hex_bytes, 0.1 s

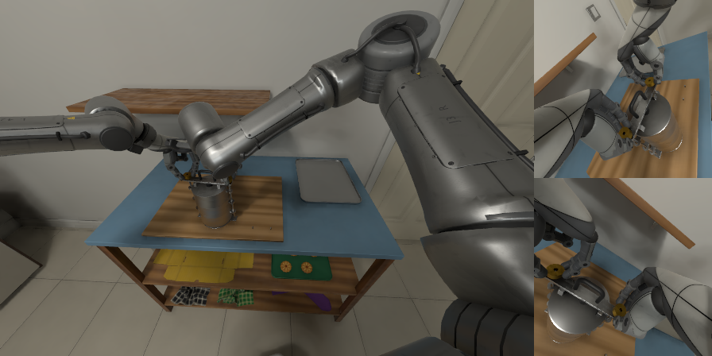R -120 343 438, 0 100 -1, 18 1 98, 18, tips 16 34 134, 26 69 135, 7 67 135, -11 46 60. L -256 341 456, 0 100 1, -69 0 -72, 18, tips 16 -34 134, 26 -67 135, 6 -69 135, -11 -46 60. Base. Head -14 38. Camera 553, 0 62 79, 100 0 0

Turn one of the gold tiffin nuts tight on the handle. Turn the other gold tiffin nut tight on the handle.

8047FC7F880A8019DFF958008008008008008008008008008008008007F77FC7FD80D7FC97AF91800800800800800800800800800800800800800800800800800
